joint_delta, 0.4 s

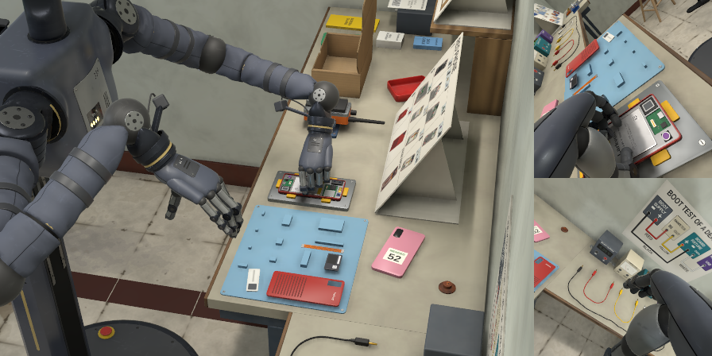R joints 74 73 -44 133 76 -95 54, 429 -281 366, 0 0 -100, 100 0 0, 96, tips 15 -12 123, 21 106 124, 4 106 125, -13 107 122, -28 104 102. L joints 33 45 -40 77 91 -76 -81, 497 272 11, 0 0 -100, 1 100 0, 19, tips 17 -23 107, 17 -69 107, 7 -44 75, -10 -40 66, -21 -39 60. Torso joints 745. Base. Camera 841 -1369 1339, -21 76 -61, 97 23 -4

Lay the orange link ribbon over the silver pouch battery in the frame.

R500499500498500500499500 L533471484522485494561503t500501499i499497500m500500500r500500500l500500500 B500500500
